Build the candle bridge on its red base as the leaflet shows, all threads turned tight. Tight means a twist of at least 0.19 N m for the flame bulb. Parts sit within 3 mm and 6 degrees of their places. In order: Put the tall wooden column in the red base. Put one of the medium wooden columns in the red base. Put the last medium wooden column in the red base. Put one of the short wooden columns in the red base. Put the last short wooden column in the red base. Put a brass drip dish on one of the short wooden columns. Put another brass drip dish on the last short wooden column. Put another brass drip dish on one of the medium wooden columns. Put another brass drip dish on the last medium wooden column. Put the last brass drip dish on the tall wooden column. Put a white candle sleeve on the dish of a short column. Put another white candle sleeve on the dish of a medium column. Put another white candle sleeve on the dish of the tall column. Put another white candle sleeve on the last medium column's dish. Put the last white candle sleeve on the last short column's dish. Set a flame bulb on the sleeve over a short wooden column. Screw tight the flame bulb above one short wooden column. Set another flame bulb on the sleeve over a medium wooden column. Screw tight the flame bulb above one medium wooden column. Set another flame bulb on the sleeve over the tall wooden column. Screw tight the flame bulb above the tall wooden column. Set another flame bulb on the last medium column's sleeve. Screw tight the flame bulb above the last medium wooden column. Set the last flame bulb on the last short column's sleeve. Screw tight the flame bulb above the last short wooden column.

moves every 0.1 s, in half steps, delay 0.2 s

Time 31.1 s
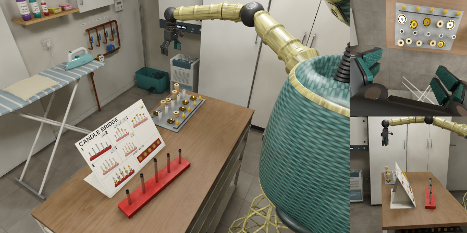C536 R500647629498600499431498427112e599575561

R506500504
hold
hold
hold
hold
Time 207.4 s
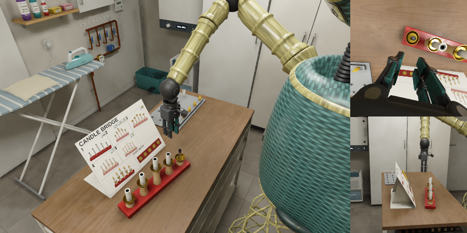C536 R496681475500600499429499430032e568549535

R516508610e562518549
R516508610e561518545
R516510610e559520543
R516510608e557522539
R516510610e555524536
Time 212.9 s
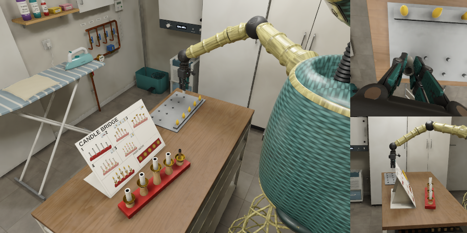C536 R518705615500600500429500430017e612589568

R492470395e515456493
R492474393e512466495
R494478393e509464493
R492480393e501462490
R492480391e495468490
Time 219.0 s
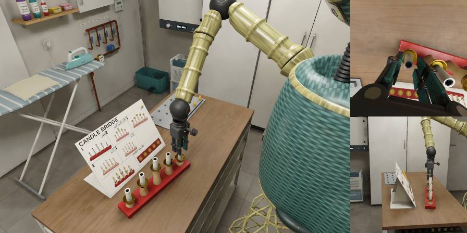C536 R505695460500600500430500429033e558552528

R495486596500438498500e571520568
R496502608500428500500e569532568
R495510610500424500500e567538563
R496514608500422498500e562540557
R494516608502420500500e558540551
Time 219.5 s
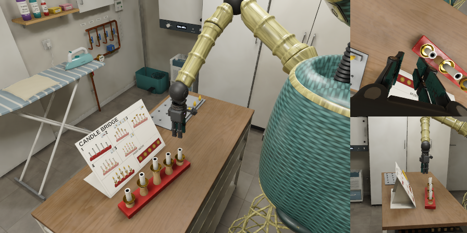C536 R504689482500600499473499404033e576557544

R494518606502422500500e553540544
R496522608502422500500e551542540
R494524608500422500500e547542536
R494526606500422500500e542542531
R494528604502422500500e538542529
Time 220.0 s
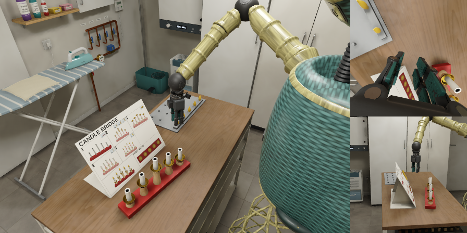C536 R503694511500600500544499410033e592568557

R497534596502430500500e530542524
R495538586502440500500e519540518
R495538560502462500500
R498530532502482500500
R499518510
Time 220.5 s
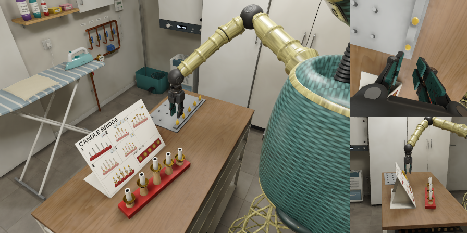C536 R502703537500600500588499453033e598579562

hold
hold
hold
R504516498
R510536497
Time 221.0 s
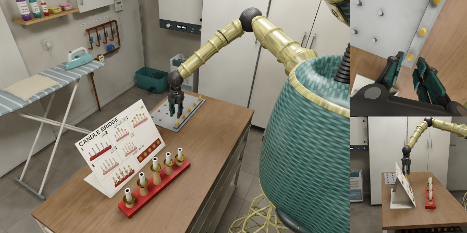C536 R502706540500600500590500457033e598580562

R510556497e490528503
R504564498e484538503
R500556500
R500540498
R500520498
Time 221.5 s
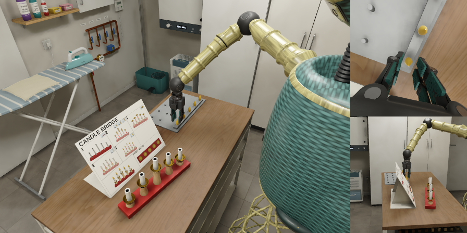C536 R504719540501600500590500457033e594587563

R500504498
hold
hold
R500498500500500500468
hold
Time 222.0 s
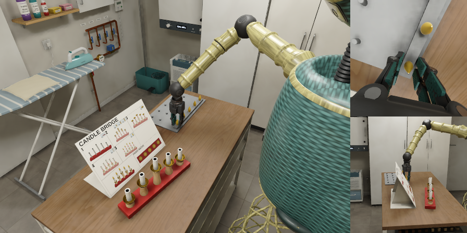C536 R504723539500600500590500457033e593589562

hold
hold
R498496500
R498480500
R500456498e520480504
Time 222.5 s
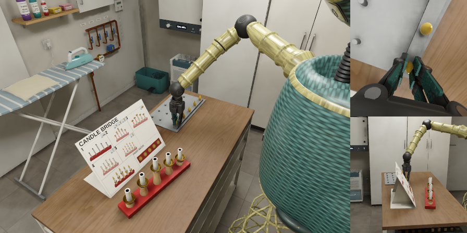C536 R504722539500600500590500457015e593588562

R497428490500496500500e524466502
R494410477500488500500e520456498
R483406459500476500500e507452490
R477414438500462498500e491454485
R470424425500452498500e477462482
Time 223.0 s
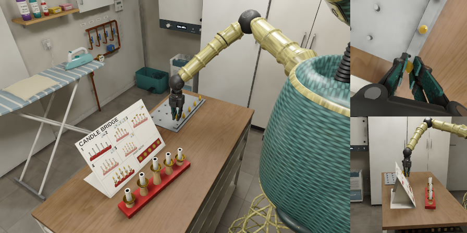C536 R503706537500600500593501463015e598579562

R466434415498446498500e467468479
R467444411498444500500e458474475
R465450407500444500500e456478475
R463456405500444500500e450482472
R462462401498444500500e442486467
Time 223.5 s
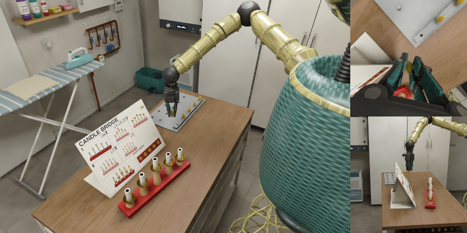C536 R494688516500600500600500509015e589570556

R462468399498442500500e441488465
R462472399500444500500e439492463
R462476399500444500500e435494459
R460480397498444500500e433500457
R460484397498444500500e431504455
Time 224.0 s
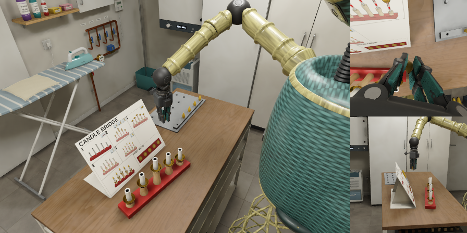C536 R485679492500600501584500554015e575567549

R462488397500444500500e431508453
R462490397500444500500e432508449
R460494395500444500500e430514444
R460496395498444500500e432516443
R462500397498444500500e433520439
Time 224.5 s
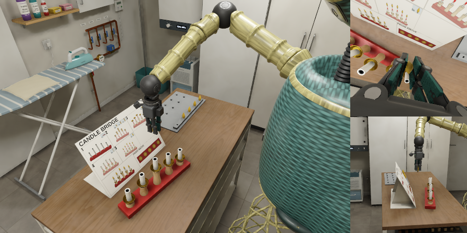C536 R473674461500600500540499592015e552569532

R462504397500444500500e435520437
R460508397500444502500e435524433
R460514397500442502500e439526431
R464518399500444500500e441534429
R464522399500446500500e443538427
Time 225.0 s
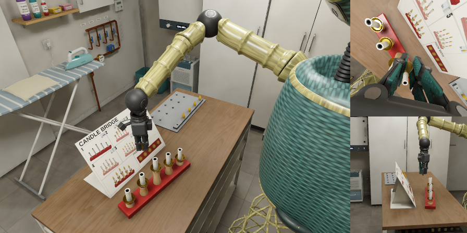C536 R462675434500600500488500599015e534575515

R464528401498448500500e446540426
R465536407498458502500e451542428
R470542417500470502500e459540433
R478540444500484502500e470534448
R488532469500494502500e484526473
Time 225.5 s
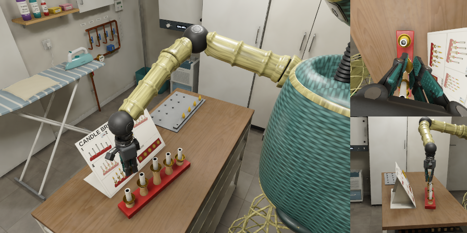C536 R452683407501600500446500584015e519586494

R495518490e493514489
R500506498
hold
hold
R500514502498500500500
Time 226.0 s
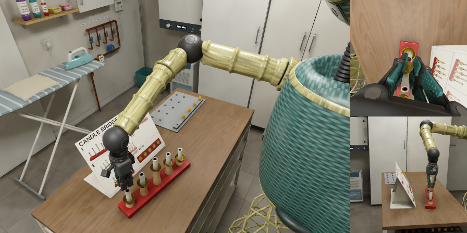C536 R449689401500600500441500581015e517589490

R500526504
R502526504498500500500
R500520500
R500516498
R500514498500504500500
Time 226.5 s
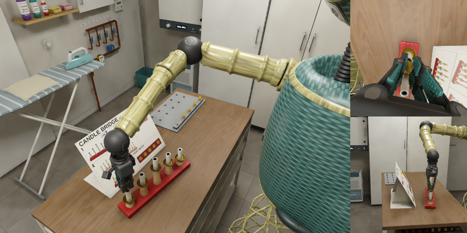C536 R449694402500600499441501581015e517592491

R500510500500528500500e500504500
R500504500500556500500e498500496
R500504500500582498500
R500504500500598498500e499482490
R500504500500606498500
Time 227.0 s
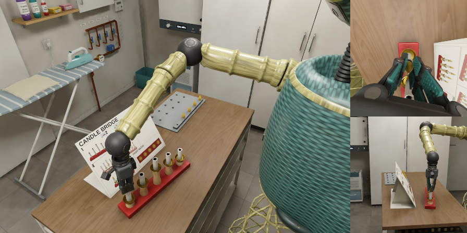C536 R449696402500600499466501594015e517591490

R500504500498608498500e499480488
R500504500500610498500e499480486
R500504500500608498500
R500504500500608500500e499474484
R500504500500608500500
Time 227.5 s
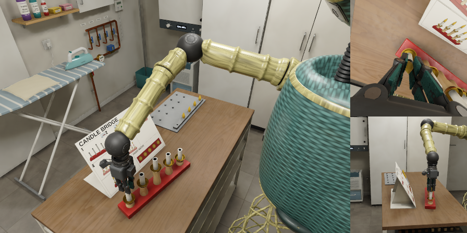C536 R449696402500600499560501580015e516584486

R500504500498608498500e499476482
R500504500498606500500
R500504500500606500500e500472476
R500504500500606498500
R500504500500608498500
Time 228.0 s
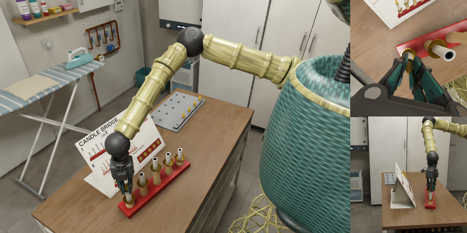C536 R449696402500600499600500494015e516576480

R500504500500608500500e502464468
R500504500500608500500
R500502500498606498500
R500502500500606498500e503466458
R500502500500606500500
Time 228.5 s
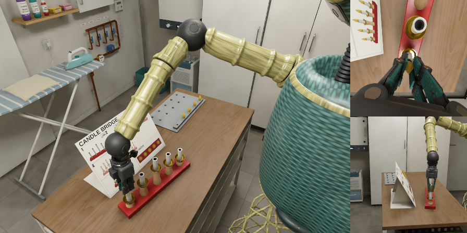C536 R449696402500600499549499413015e517566470

R500502500500608500500e504466452
R500502500500606498500
R500502502500598500500
R500502502500592500500e504484474
R500502502500590500500e500498496
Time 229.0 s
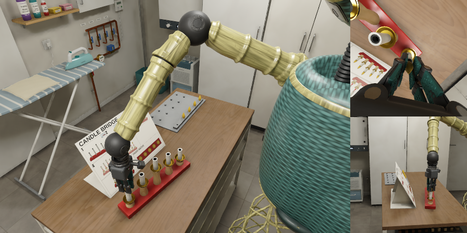C536 R449696402500600499455499411015e518557457

R500502502498590500500e500502504
R500502502498588500500e498504504
R500502500500588500500e498506504
R500502500500588500500e500500498
R500502502498582500500e500502502
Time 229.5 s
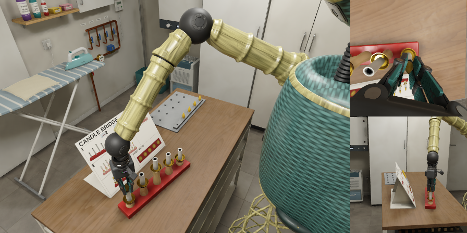C536 R449696402500600499404500474015e518557456

R500502502498572500500e500502506
R500502502500546500500e497506508
R500502502500518500500
hold
hold
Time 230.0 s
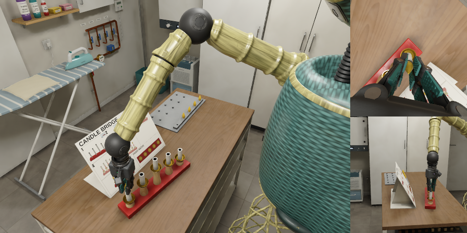C536 R449696402500600499406500533015e518557457

R500502502500498500513
hold
hold
hold
R500498498500490500500
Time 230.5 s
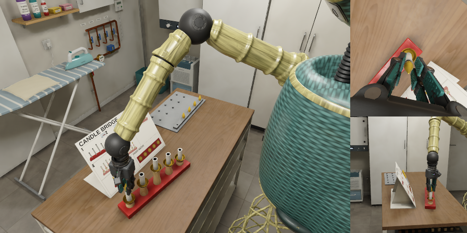C536 R449697402500600499406500533028e518557457

R500500498500464500500
R500500500500436500500e495522536
R500500502500412500500
R500500500500400500500e494540554
R500500500500394500500
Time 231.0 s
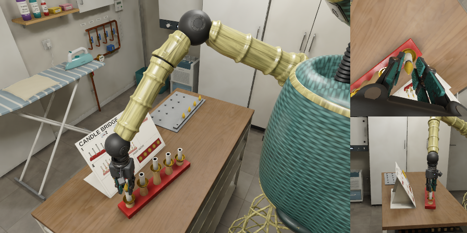C536 R449696402500600499400500500028e517561463

R500500500500394500500e496540548
R500500500500394502500
R502500498500394502500e499538542
R502500498500394500500
R500500500500394500500e498538532
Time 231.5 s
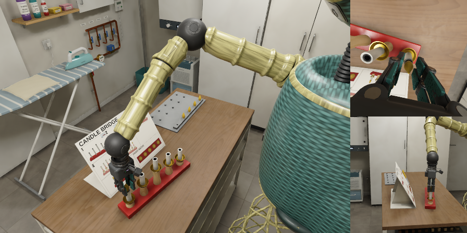C536 R449696402500600499445499417028e516571476

R498500500500394500500
R500500498500394500500e500536528
R502500500500392500500
R502500500500394500500e500532522
R500500500500394502500e500532522
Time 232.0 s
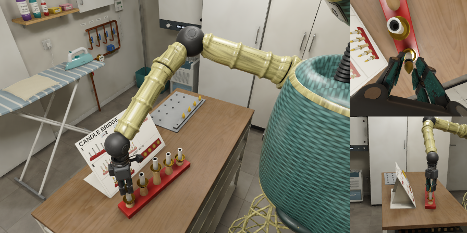C536 R449696402500600499540499408028e516581483

R500500498500394502500
R500500500500394502500e501526516
R502500498500392500500e501530516
R500500500500394500500e501526514
R498500500500394502500e501522512
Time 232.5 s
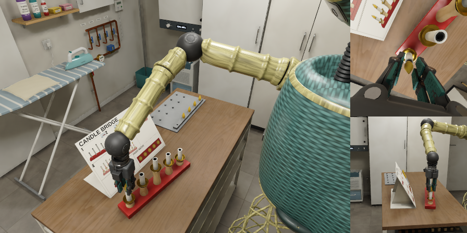C536 R449696402500600499599500483028e516589488

R500500500500392502500e501524512
R502498498500394500500
R502500500500396500500e500518506
R500500500500398502500e501520510
R500500500500398502500e501522510
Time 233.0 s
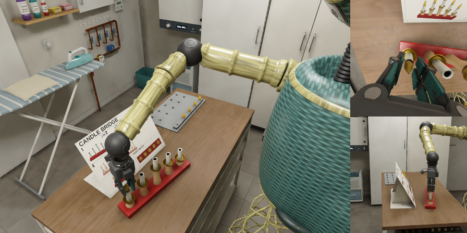C536 R449696402501600499568501573028e517594491

R500500500500400500500
R500500498500400500500e500518504
R500498498500402502500
R500500500500412502500e502512506
R500500502500430500500
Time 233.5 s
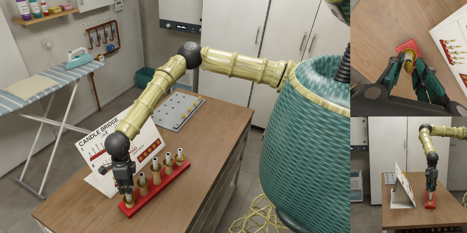C536 R449696401500600498480502598028e517598493

R500500500500460500500
hold
hold
R502500500
hold
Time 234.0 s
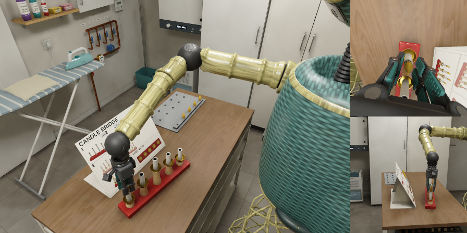C536 R449696402500600498441501581028e517599493

hold
R500500500500500500472
hold
hold
hold
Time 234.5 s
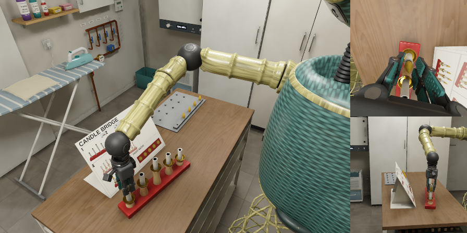C536 R449696402500600498441501581016e517599493

R500500500500516500500e498504498
R500500500500544500500
R500500500500570500500e498494496
R500500500500588498500e500492498
R500500500500600498500e498488494
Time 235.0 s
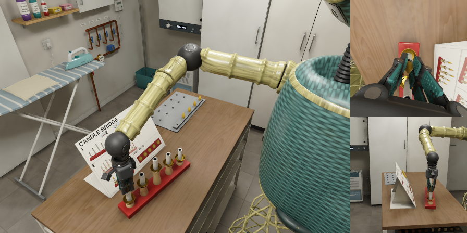C536 R449696402500600498460502592015e517598493

R500500500500604500500e497484490
R500500500500604500500e499482492
R500500500500604498500e499484492
R500500500500604498500e499484492
R500500500500604498500
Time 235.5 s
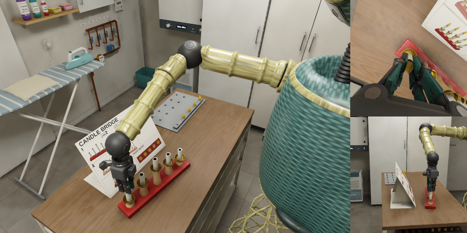C536 R449696402500600499550501586015e517594491

R500500500500604498500e499482490
R500500500500604498500
R500500500500604500500e501482492
R500500500500604500500
R500500500498604498500e499480488
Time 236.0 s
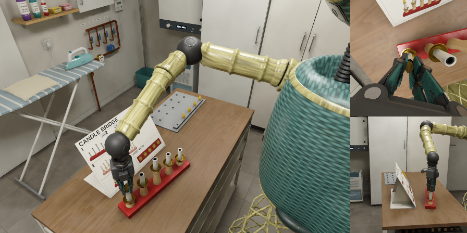C536 R449696402500600499600500508015e516589488

R500500500498604498500e499476486
R500500500500604500500e499474484
R500500500500604500500
R500500500498602498500e501474484
R500500500498604498500e501472482
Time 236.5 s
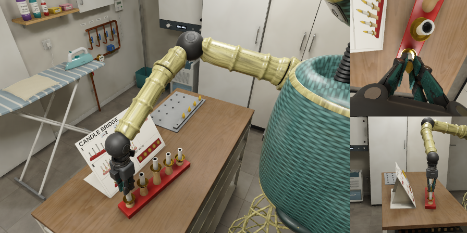C536 R449696402500600499563499422015e516581484

R500498500500608500500e500472478
R500498500500610500500
R500498500498610500500e502464472
R500498500498608500500
R500498502500608500500e503464466
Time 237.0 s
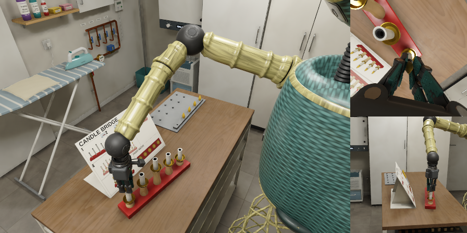C536 R449696402500600499468499405015e516573477

R500498500500610498500
R500498502498608500500e505460460
R500498502500608500500e506460454
R500498502500608498500
R500498502500596500500e506466452
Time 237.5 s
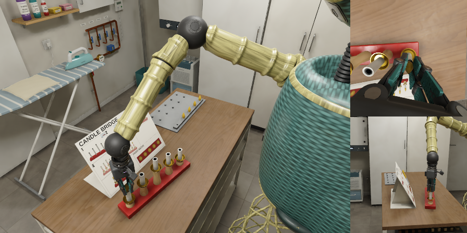C536 R449697402500600499403500477015e517563465

R500498500500580500500
R500498502500552500500
hold
R500498502500504500500
hold
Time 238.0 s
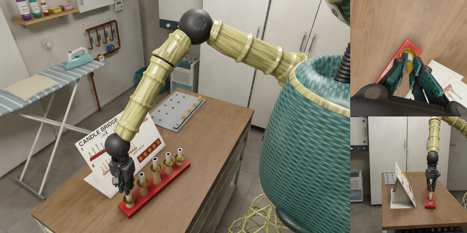C536 R449697402500600499411501545015e518556456

R500498502500498500513
R500498502500498500500
hold
hold
R500500498500498500500
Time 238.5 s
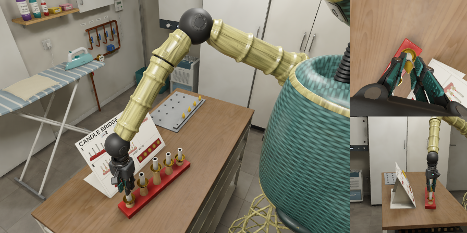C536 R449696402500600499411501546028e518556456

R500500498500478500500e499508516
R500500498500450500500
R502500500500424500500e494528546
R500500502500404502500
R500500500500394502500e494540554
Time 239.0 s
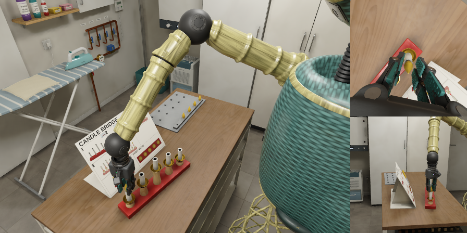C536 R449696401500600499402501522028e517560462

R500500500500392500500
R500500500500390500500e496544550
R500500500500392500500
R502502500500392500500e497540538
R500500498500392502500e497542536
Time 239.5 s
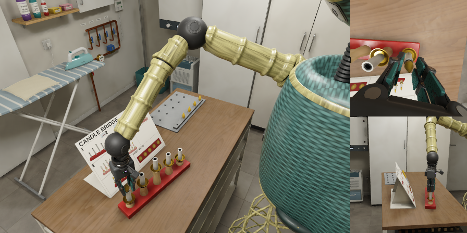C536 R449696402500600499428499430028e516570475

R500500498500390502500
R500500500500392500500e500532526
R500500500500394500500e500536528
R500502500500394500500
R502502500500396502500e500528520
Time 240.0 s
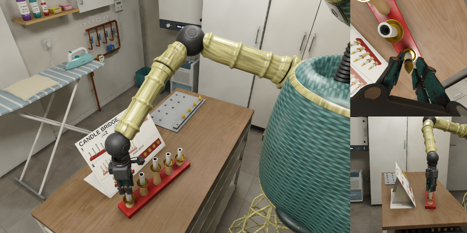C536 R449696402501600499520498402028e516580483

R502500498500396502500e500530520
R502500498500396500500e501530518
R500500498500396500500e501526514
R500500500500396502500e501524514
R500498500500396502500e501520512
